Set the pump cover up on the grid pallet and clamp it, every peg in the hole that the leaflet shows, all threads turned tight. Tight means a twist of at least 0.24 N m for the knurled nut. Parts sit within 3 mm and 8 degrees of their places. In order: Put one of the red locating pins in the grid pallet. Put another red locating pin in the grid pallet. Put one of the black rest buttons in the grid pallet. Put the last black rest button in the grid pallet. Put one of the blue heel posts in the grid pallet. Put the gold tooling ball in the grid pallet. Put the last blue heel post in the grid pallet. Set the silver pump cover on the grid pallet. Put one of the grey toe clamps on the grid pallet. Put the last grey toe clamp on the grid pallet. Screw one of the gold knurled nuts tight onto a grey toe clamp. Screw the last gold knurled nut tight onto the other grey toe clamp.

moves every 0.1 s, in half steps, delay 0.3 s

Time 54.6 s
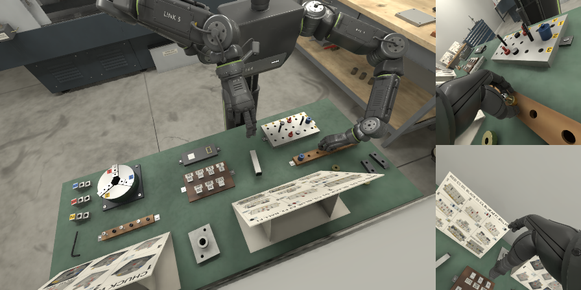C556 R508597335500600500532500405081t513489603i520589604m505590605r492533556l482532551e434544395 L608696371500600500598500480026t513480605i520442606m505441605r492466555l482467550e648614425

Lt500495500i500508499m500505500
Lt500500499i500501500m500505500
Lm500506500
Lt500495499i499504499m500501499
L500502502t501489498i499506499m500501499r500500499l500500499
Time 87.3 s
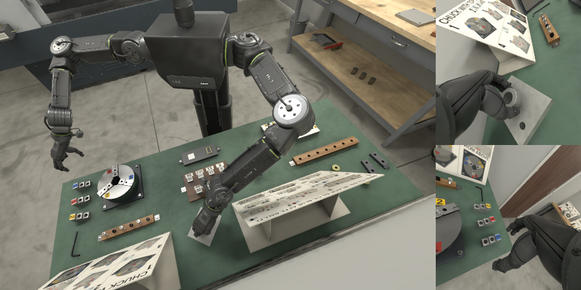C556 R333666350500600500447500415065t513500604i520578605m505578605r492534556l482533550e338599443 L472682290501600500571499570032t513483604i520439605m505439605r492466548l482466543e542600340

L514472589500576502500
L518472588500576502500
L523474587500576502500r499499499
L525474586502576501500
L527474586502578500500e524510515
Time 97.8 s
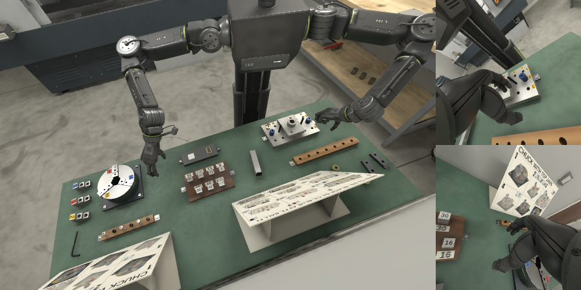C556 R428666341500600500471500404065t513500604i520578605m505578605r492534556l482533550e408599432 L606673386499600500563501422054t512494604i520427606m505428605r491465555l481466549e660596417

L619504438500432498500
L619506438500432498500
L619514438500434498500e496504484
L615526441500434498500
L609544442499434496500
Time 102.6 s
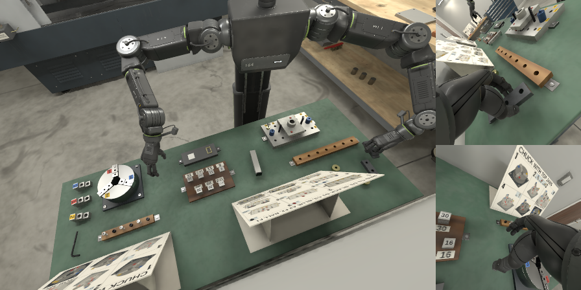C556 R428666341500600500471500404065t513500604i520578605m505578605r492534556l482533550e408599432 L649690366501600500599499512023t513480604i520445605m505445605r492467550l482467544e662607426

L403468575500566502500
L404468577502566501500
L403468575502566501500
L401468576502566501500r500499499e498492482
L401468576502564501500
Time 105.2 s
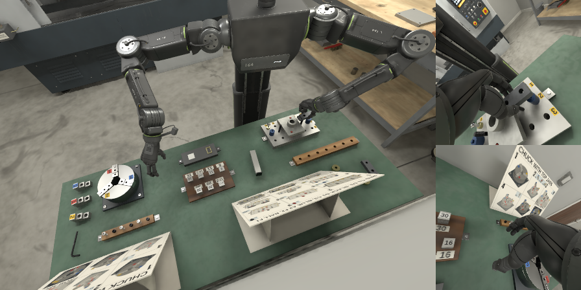C556 R428666341500600500471500404065t513500604i520578605m505578605r492534556l482533550e408599432 L591680410500600500530500405023t513480604i520445605m505444605r492464547l482465543e656606412

L500510502
L500512502
L500512502
L500512502
L500512502
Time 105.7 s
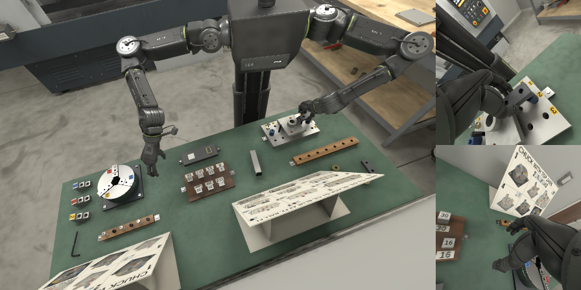C556 R428666341500600500471500404065t513500604i520578605m505578605r492534556l482533550e408599432 L591683410500600500530500405023t513480604i520445605m505444605r492464547l482465543e656607412

L501512504
L501512504
L502510501498500500500
L502506501
hold
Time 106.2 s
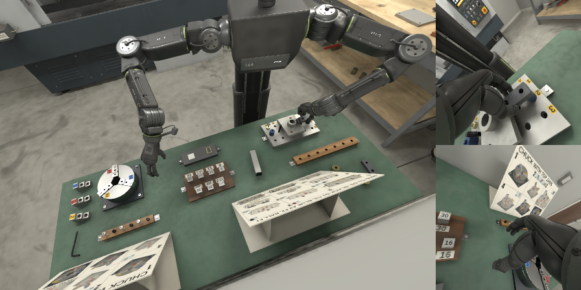C556 R428666341500600500471500404065t513500604i520578605m505578605r492534556l482533550e408599432 L591686410500600500530500405023t513480604i520445605m505444605r492464547l482465543e655609411

L500500502
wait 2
Lt501489498i499506499m500505498
Lt500501500i500501500m500501500
L500498502i500499500m500499500
L500496502t500501500i500498500m500498500
L502488501t500501500i500498500m500498500
L502476501500496500500t500502500i500497500m500497500
L505466497500476500500t500507500i500492500m500492500r500500502l500501503
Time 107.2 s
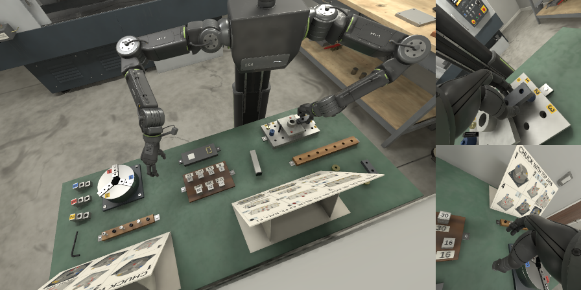C556 R428666341500600500471500404065t513500604i520578605m505578605r492534556l482533550e408599432 L591687410500600500530500405026t513482605i520443606m505444606r492464547l482465543e655609411

L510462491500454500500t500511500i500487500m500487500r500501503
L518464483500438500500m500489500r500502504l501501505
L525470477500432502500r500501505l500500503
L530476470500430502500l500500502
L531482468500430500500r500499503l500500501
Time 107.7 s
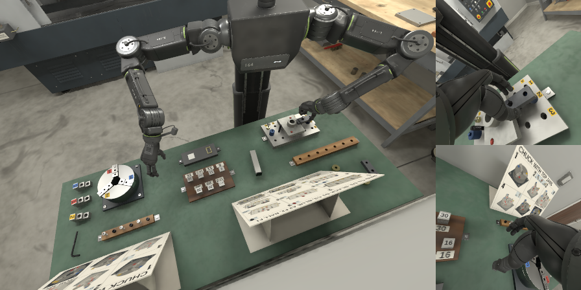C556 R428666341500600500471500404065t513500604i520578605m505578605r492534556l482533550e408599432 L591682409500600499542499409042t513488605i520434606m506434606r492465549l482466545e658607416

L531486468500430500500r500500502l500500501
L531488468500430500500l500500501
L533490467500430500500
L533492467500430500500l501501501
L535492467498430500500
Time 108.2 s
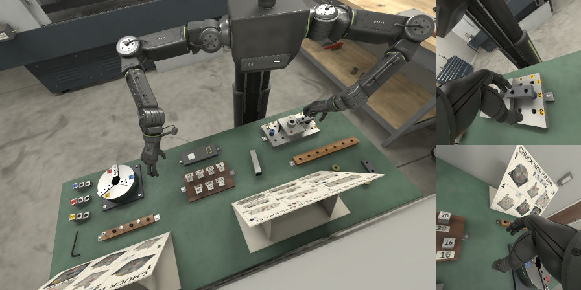C556 R428666341500600500471500404065t513500604i520578605m505578605r492534556l482533550e408599432 L598676402500600500585500447053t513494605i520428606m506428606r492466555l482466548e665602434

L533494467498430500500
L533494465500430500500
L533494465500430500500
L533494465500430500500
L533496467498432499500
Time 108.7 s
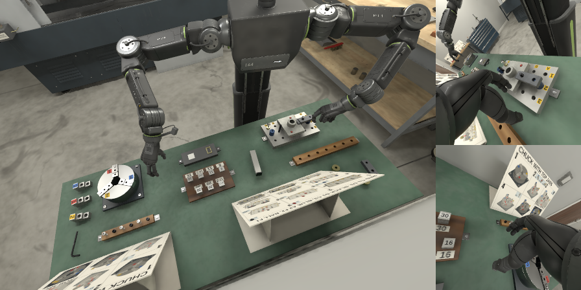C556 R428666341500600500471500404065t513500604i520578605m505578605r492534556l482533550e408599432 L604675395500600500600500492053t513494605i520428606m506428606r492466555l482467550e666600444

L533496467498432499500
L533494467498430500500
Re500500500 L531494466498430500500e497502523
L531494466498432500500
L529494468498436500500
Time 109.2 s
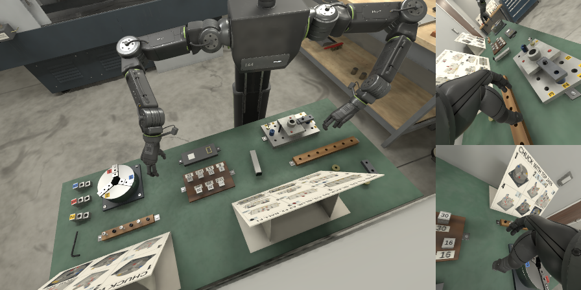C556 R428666341500600500471500404065t513500604i520578605m505578605r492534556l482533550e408600432 L612674386501600500588499548053t513494605i520428606m506428606r492466555l482467550e666598453

L526494473500444500500
L517496484500462500500
hold
hold
hold
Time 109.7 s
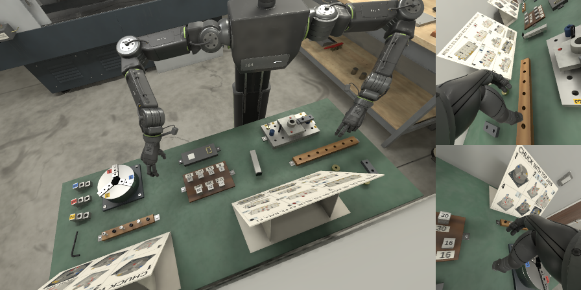C556 R428666341500600500471500404065t513500604i520578605m505578605r492534556l482533550e408599432 L618673380500600500558500581053t513494605i520428606m506428606r492466555l482467550e666598456

L500500502
hold
hold
L500500502
L500502502
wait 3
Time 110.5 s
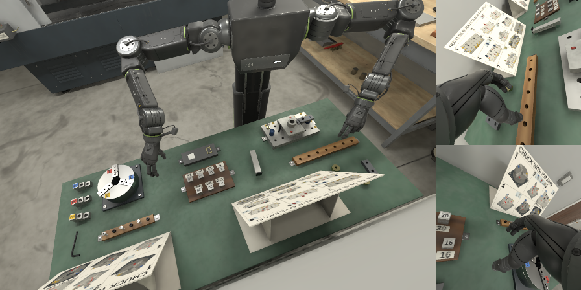C556 R428666341500600500471500404065t513500604i520578605m505578605r492534556l482533550e408599432 L619673378500600500552500586053t513494605i520428606m506428606r492466555l482467550e666598456

R500498502 L500498502
R500488502e500492500 L500488502e500490502
R500472502e500476500 L500472502e500476502
R500454502e500458500 L501454504e499462504
R500442502e500448500 L501444504e499452504
R500440502e500446500 L500440502e500448502
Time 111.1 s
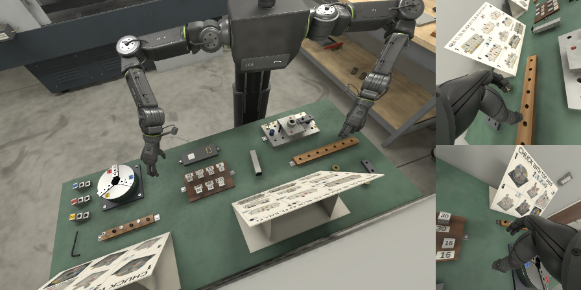C556 R428665341500600500471500404065t513500604i520578605m505578605r492534556l482533550e408599432 L619672378500600500552500586053t513494605i520428606m506428606r492466555l482467550e666598456

R500448502e500452500 L500448502e501448496
R500466502e500464500 L500464500e500456492
Re500480500 L500484502
hold
hold
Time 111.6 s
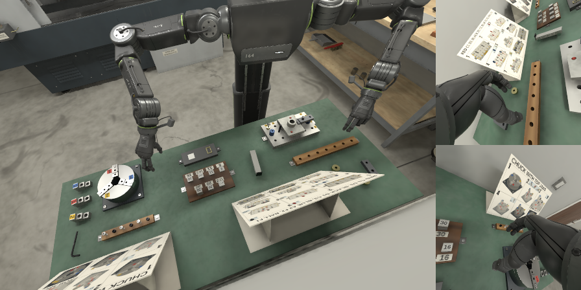C556 R428653341500600500471500404065t513500604i520578605m505578605r492534556l482533550e408589432 L619661379500600500552500586053t513494605i520428606m506428606r492466555l482467550e666588457

hold
hold
L508506492500482498500
L516516482500462498500
L524526473500444500500
L529530468500434500500
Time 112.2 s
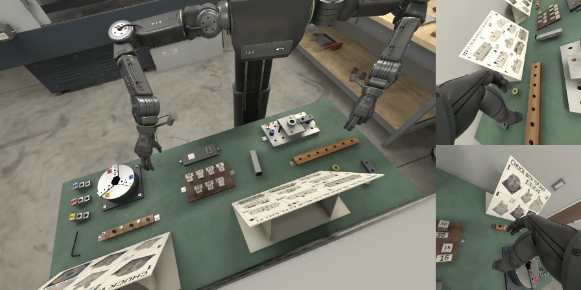C556 R428652341500600500471500404065t513500604i520578605m505578605r492534556l482533550e409586431 L619660378500600500551500586053t513494605i520428606m506428606r492466555l482467550e666584456

L533532465498428500500
L534532463498424499500
L534534461498424499500
L534534461498424499500
L534534461500424498500
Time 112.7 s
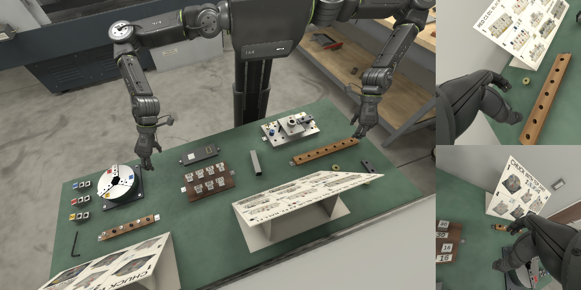C556 R428652341500600500471500404065t513500604i520578605m505578605r492534556l482533550e409586431 L625666372500600501510499600053t513494605i520428606m506428606r492466555l482467550e666586450

L534534463500424498500e484518417
L534534463500424500500e478516413
L534532463500424498500
L534534463500424498500
L533534465500424498500
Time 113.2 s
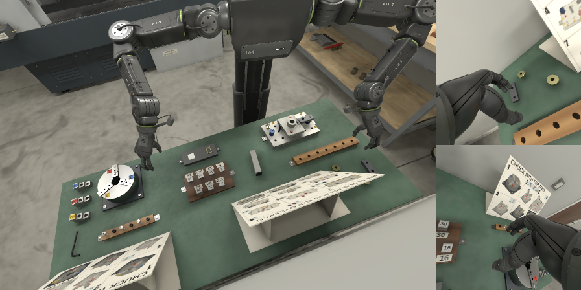C556 R428652341500600500471500404065t513500604i520578605m505578605r492534556l482533550e409586431 L632674363500600501454499589053t513494605i520428606m506428606r492466555l482467550e665590435

L532536463500424498500
L533536465500422498500
L531538466500422500500
L529538468500424500500e452526430
L528542471502424500500e441516420
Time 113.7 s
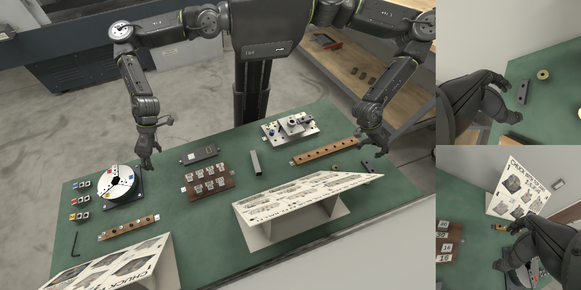C556 R428652341500600500471500404065t513500604i520578605m505578605r492534556l482533550e408586432 L641682354500600500411500545053t513494605i520428606m506428606r492466555l482467550e657596415

L526542471502428500500e438516423
L519540477500442498500e444524440
L511538487500458498500e455528462
L505526497
hold
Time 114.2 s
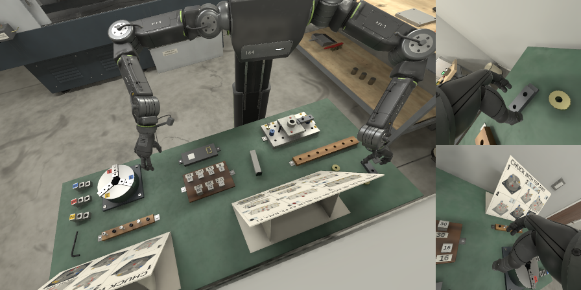C556 R428652341500600500471500404065t513500604i520578605m505578605r492534556l482533550e408586432 L646691348499600501400499496053t513494605i520428606m506428606r492466555l482467550e648600402

hold
hold
L500500502500500500500
R500498502 L502502501t500498500i500501500m500503500
L504508501500498500500t500495500i500503500m500505500
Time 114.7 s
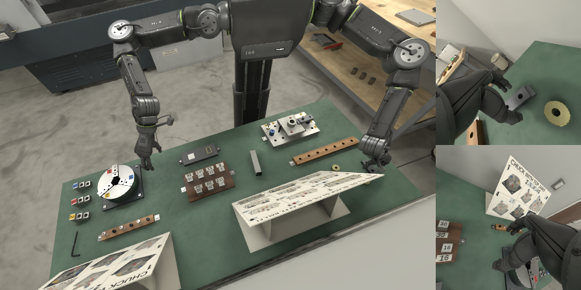C556 R428652341500600500471500404065t513500604i520578605m505578605r492534556l482533550e408585432 L647695346500600500402500482053t513494605i520428606m506428606r492466555l482467550e643603398

L506518501500496500500m500505500
L506524501t500496500i500503500m500505500
L504526501t500496500i500504500m500506500
L502518501t500496500i500505500m500506500
Lt500496500i500506500m500506500
Lt500496500i500506500m500506500
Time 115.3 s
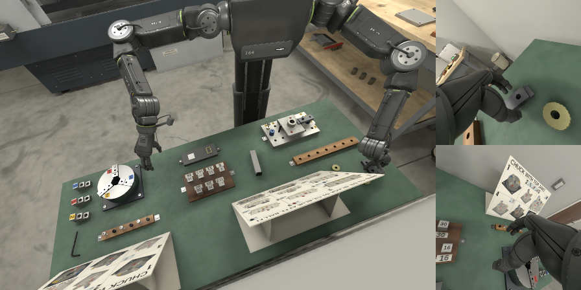C556 R428652341500600500471500404065t513500604i520578605m505578605r492534556l482533550e408586432 L648699346500600501402500480043t513489605i520432606m506435606r492466555l482467550e641606397

Lt500496500i500507500m500506500
Lt500496500i500507500m500506500
Lt500495500i500507500m500501500
Lt500499500i500507499m500499499
Lt500495499i499504499m500505498
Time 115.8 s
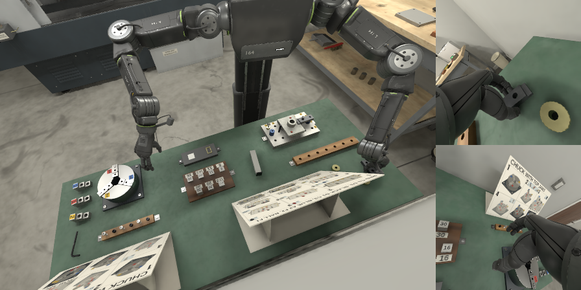C556 R428652341500600500471500404065t513500604i520578605m505578605r492534556l482533550e408585432 L648700346500600501402500480028t513483605i520442606m506443606r492466555l482467550e640607397

L500500502t501487497i499507498m499509497r500500498l500500499
Lt502479494i498510496m499511496l500500498
Lt502477493i498511496m499511496r500500497
L500496502l501500498
L500486502m500511496r500500498l501500498
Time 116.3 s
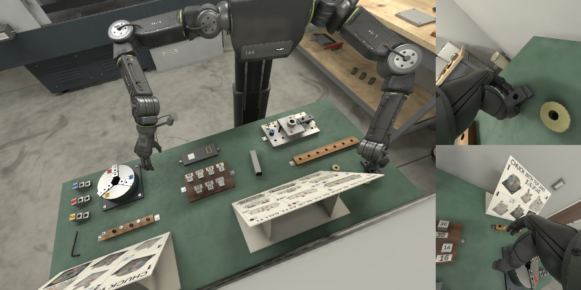C556 R428652341500600500471500404065t513500604i520578605m505578605r492534556l482533550e408586432 L648700346500600501402500480024t513482605i520446606m505446605r492466554l482467549e640607397

L503468503i499511497r500500498
L517442502r500500498l500500498e524456506
L534418504e533436510
L553402506m499512495r500500498l500500498
L565396507
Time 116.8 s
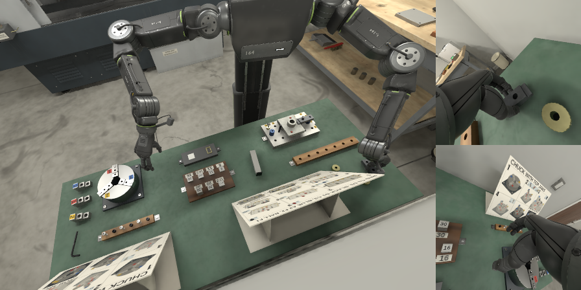C556 R428652341500600500471500404065t513500604i520578605m505578605r492534556l482533550e408585432 L648697346500600501402500481023t513481604i520445606m506446606r492466551l483467546e641606397

L572396507e542436535
L574398507r499499499l500499499e535434533
L571400505
L565406507
L553424506
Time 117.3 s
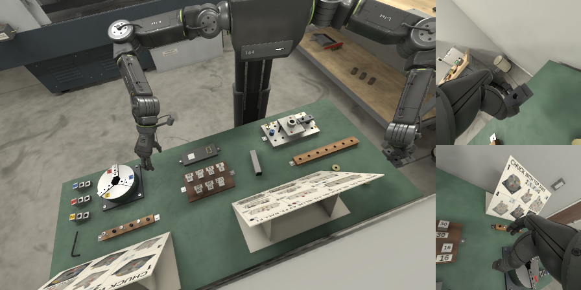C556 R428652341500600500471500404065t513500604i520578605m505578605r492534556l482533550e408585432 L662675347500600500402500481023t513481604i520445606m505446606r492466549l482467544e652589404

L538446505r500499499l500499500
L521468503
hold
hold
hold
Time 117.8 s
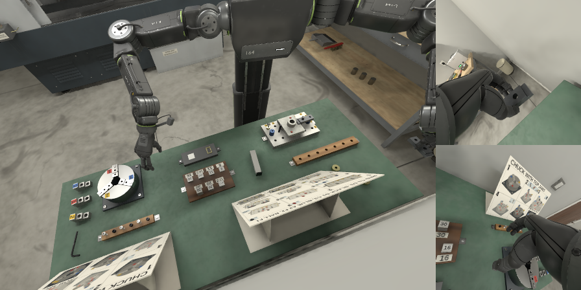C556 R428652341500600500471500404065t513500604i520578605m505578605r492534556l482533550e408586432 L673660348499600501402500480023t513481604i520445606m505446606r491465548l482466543e656583411

hold
R499498504
hold
L499496502
hold
L499496502e499496494
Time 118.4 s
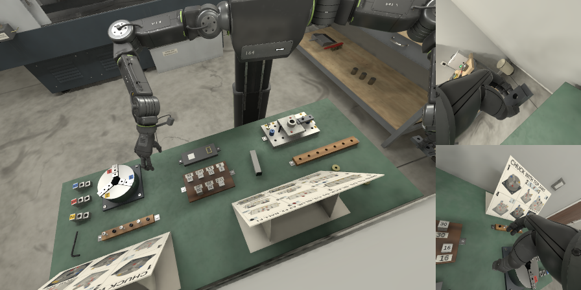C556 R428652341500600500471500404065t513500604i520578605m505578605r492534556l482533550e408585432 L673659347500600501402500480023t513481604i520445606m505446606r491465547l482465543e657582411

Le499496494
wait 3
L497498503
L488500503498506500500
L476504502500514500500
L461506499500524500500
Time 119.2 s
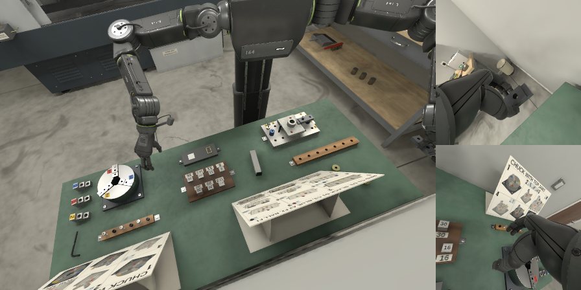C556 R428652341500600500471500404065t513500604i520578605m505578605r492534556l482533550e408585432 L673659347500600501402500480023t513481604i520445606m505446606r491465547l482465543e656582411

L446510499500532500500
L428514501500544500500
L410516504500556500500
L393518508500570500500
L372518515500584502500
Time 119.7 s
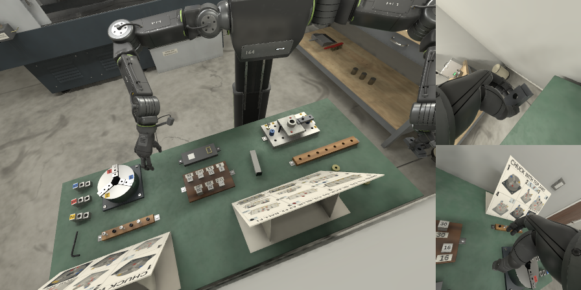C556 R428652341500600500471500404065t513500604i520578605m505578605r492534556l482533550e408585432 L666661347500600501400500495023t513481604i520445606m505446606r491465547l482465543e657582412

L350518527500604502500
L327514541500630502500e517522537
L314508556501652504500e520530549
L321500567499660504500e523532560
L343492572499654504500e521524559
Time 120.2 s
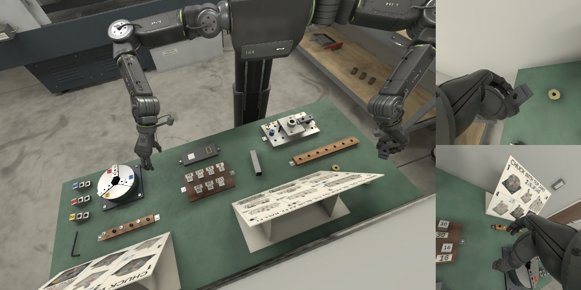C556 R428652341500600500471500404065t513500604i520578605m505578605r492534556l482533550e408585432 L635666350501600501422500563023t513481604i520445606m505446606r491465547l482465543e659584416

L369488569499642502500e517522553
L390484564499628502500e512512538
L410484559499614502500e506508525
L423484554499602504500e500504510
L432486550499592504500e501506504
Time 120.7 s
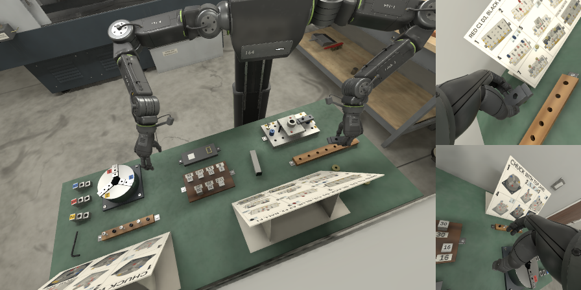C556 R428652341500600500471500404065t513500604i520578605m505578605r492534556l482533550e408585432 L604666363502600501512498599023t513481604i520445606m505446606r491465547l482465543e662589425

L439484546499586504500e496506493
L444484547499584502500e494506485
L446482546500582502500e492504475
L444482549500584502500e487508466
L443480553500590502500e483508457
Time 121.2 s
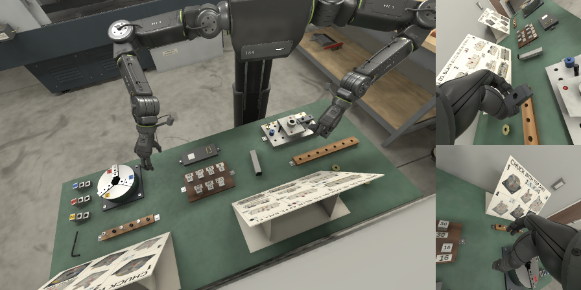C556 R428652341500600500471500404065t513500604i520578605m505578605r492534556l482533550e408586432 L588663374501600500576499565023t513481604i520445606m505446606r491465547l482465543e663591428

L439478562500600502500e474516445
L432472574502614501500t501479493m499513494r500499499e463520427
L423466589502628501500e446526406
L423460595502634501500
L430458591502624501500
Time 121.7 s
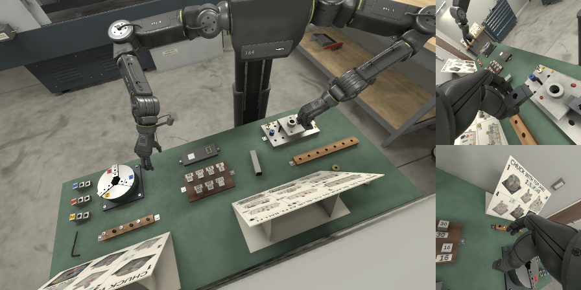C556 R428652341500600500471500404065t513500604i520578605m505578605r492534556l482533550e408586432 L576659385501600499600499503023t513481604i520445606m505446606r491465547l482465543e660592420

L444462584502606501500
L456466573502588501500
L468472561502570501500
L478476551500556500500e439496445
L485480539500542500500e453492458
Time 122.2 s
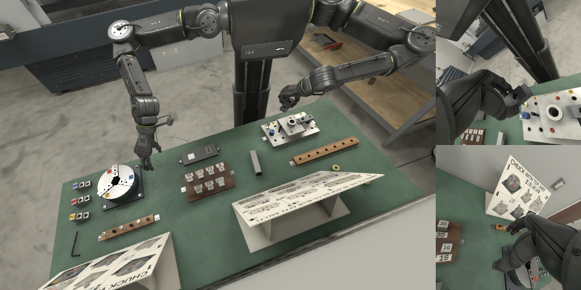C556 R427652341500600500471500404065t513500604i520578605m505578605r492534556l482533550e408585432 L560651404500600499565499424023t513481604i520446606m504446605r492464547l482465543e647597400

L490486527500528500500e462492470
L494490518502516500500
hold
hold
Lt500479494
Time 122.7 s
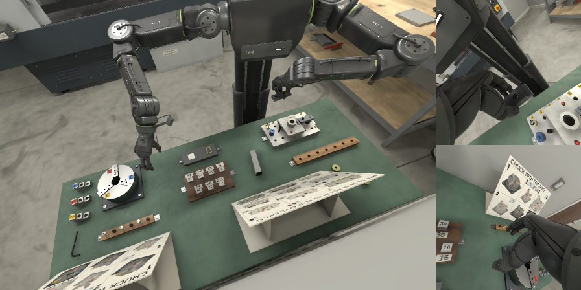C556 R427652341500600500471500404065t513500604i520578605m505578605r492534556l482533550e408585432 L556647413500600500533500406023t513481604i520446606m504446605r492464547l482465543e634596388

hold
hold
hold
hold
L502500501
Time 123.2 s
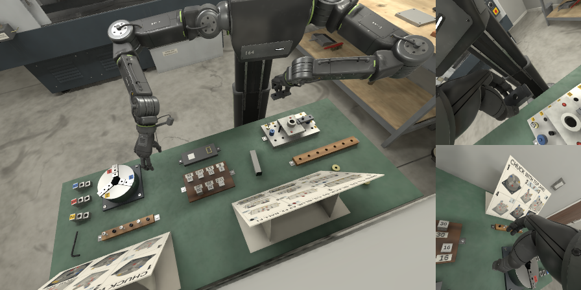C556 R428652341500600500471500404065t513500604i520578605m505578605r492534556l482533550e408585432 L556647413500600500532500405023t512481604i520446606m504446605r492464547l482465543e633596387

L504500501
hold
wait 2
L503510495e500492498
L503526487e497488495
L503550472e495504497
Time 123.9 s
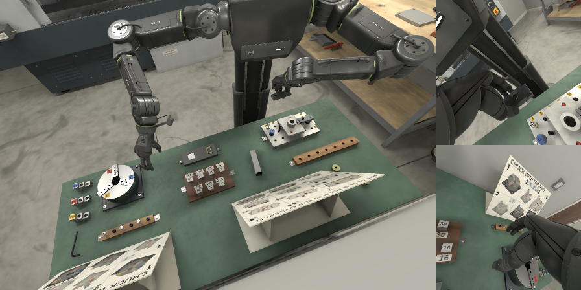C556 R428652341500600500471500404065t513500604i520578605m505578605r492534556l482533550e408585432 L556647413500600500532500405023t512481604i520446606m504446605r492464547l482465543e634596387

L504570458e494520499
L506586447e490532500
L505594445t502478494
L505598453
L505594464
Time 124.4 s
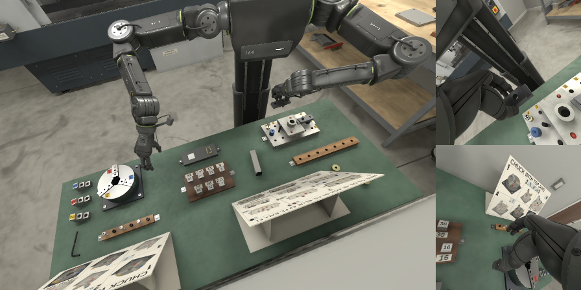C556 R427652341500600500471500404065t513500604i520578605m505578605r492534556l482533550e408585432 L556659406500600501532501405023t512481604i520446606m504446605r492464547l482465543e632598387

L503578479
L502556491
L502530500
hold
hold
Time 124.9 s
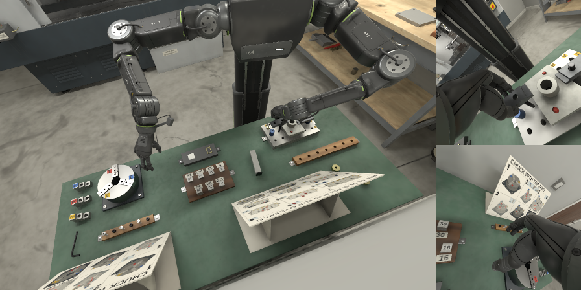C556 R427652341500600500471500404065t513500604i520578605m505578605r492534556l482533550e408585432 L557677398500600501532501405023t512482604i520446606m504446605r492464547l482465543e629606388

L502500501498500500500
hold
L500498502
L501498504
L501496506
L502498510500502500500
L502500508
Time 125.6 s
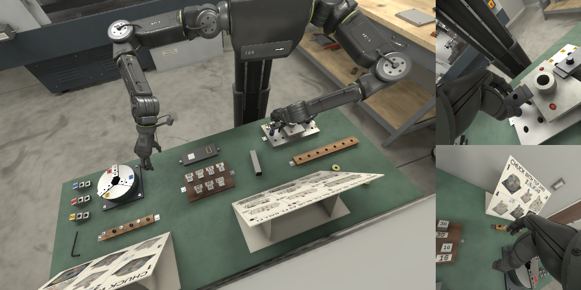C556 R427652341500600500471500404065t513500604i520578605m505578605r492534556l482533550e408585432 L557680398500600500532500405023t512482604i520446606m504446605r492464547l482465543e628608388

L501504506
L501506504
hold
L502504501
L502504501t503477494
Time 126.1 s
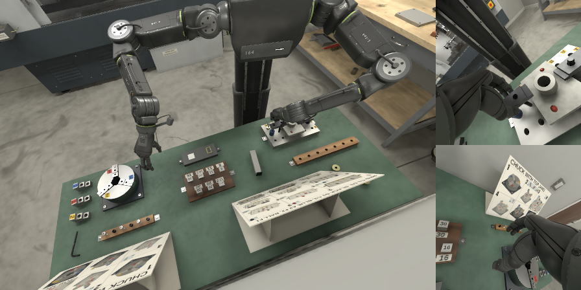C556 R427652341500600500471500404065t513500604i520578605m505578605r492534556l482533550e408585432 L557680399500600500531500405023t512482604i520446606m504446605r492464547l482465543e628609388

L502508501
L501510504
L500510502
L502510501
L502512501
